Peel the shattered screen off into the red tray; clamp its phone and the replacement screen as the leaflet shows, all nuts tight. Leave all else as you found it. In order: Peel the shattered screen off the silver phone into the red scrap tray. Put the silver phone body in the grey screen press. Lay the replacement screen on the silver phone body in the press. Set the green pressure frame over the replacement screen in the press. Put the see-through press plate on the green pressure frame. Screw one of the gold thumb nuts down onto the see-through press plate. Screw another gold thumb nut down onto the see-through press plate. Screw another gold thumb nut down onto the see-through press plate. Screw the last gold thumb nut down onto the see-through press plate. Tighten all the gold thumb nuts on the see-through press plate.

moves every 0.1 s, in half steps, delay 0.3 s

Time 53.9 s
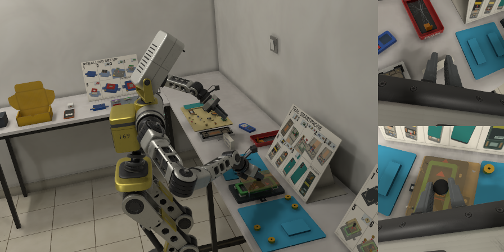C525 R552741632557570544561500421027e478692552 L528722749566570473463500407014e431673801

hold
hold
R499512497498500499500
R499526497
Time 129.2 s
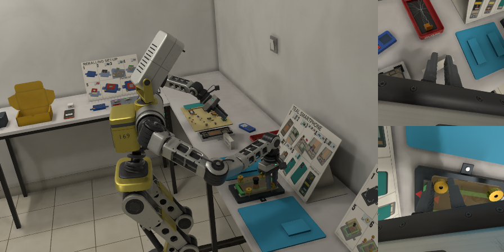C525 R565752625500600500409500459025e506703583 L528722749566570473463500407014e431673801

R500500500500570500500
R500500500500526500500
hold
hold
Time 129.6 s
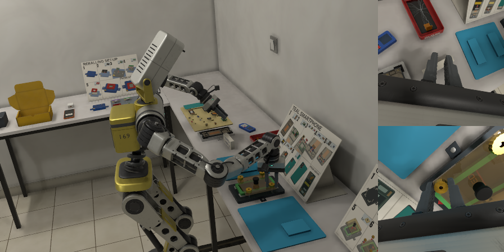C525 R565752625500600500405500531025e506705585 L528722749566570473463500407014e431673801

R500500500500520500500
R500500500500536500500
R500500500500528500500
hold
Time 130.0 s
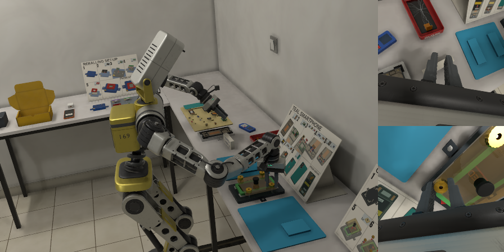C525 R565752625500600500409500542025e506705585 L528722749566570473463500407014e431673801

hold
R500500500500500500513
hold
hold
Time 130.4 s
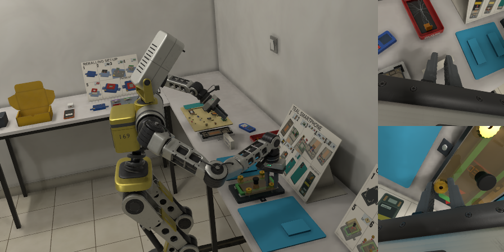C525 R565752625500600500413500549026e505706585 L528722749566570473463500407014e431673801

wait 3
R500494500500452500500
R500484500500404500500
R499474502500386500500
R497468507500384500500
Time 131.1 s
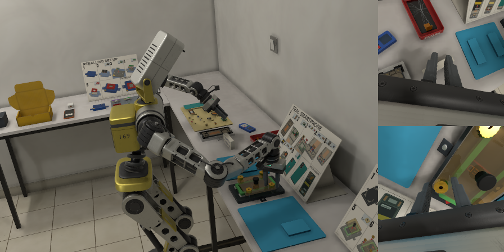C525 R565752625500600500411500545038e506705585 L528722749566570473463500407014e431673801

R495466517500384500500
R494468530500384500500
R491478544500384500500
R489490549500384500500
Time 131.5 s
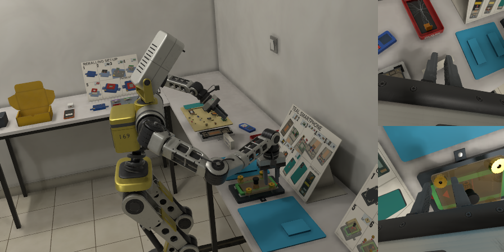C525 R565746626500600500407500463038e508700583 L528722749566570473463500407014e431673801

R488498551500384500500
R486500550500384500500
R488500547500384500500
R489504543500384500500
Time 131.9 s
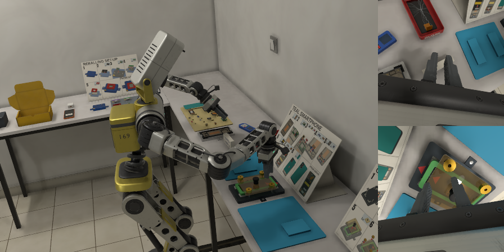C525 R562742635500600500469500405038e511696587 L528722749566570473463500407014e431673801

R491508537502384501500
R494514532502384501500
R495520524500384500500
R496524516500384500500
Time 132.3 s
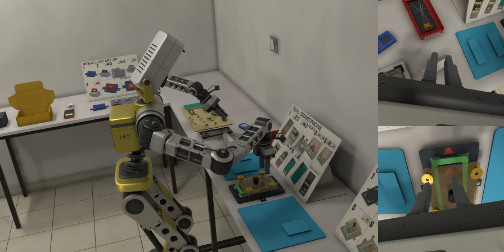C525 R560743645500600500553500415038e513695592 L528722749566570473463500407014e431673801

R497524507500386500500
R499522504500386500500
R499518502500384500500
R500516500500390500500
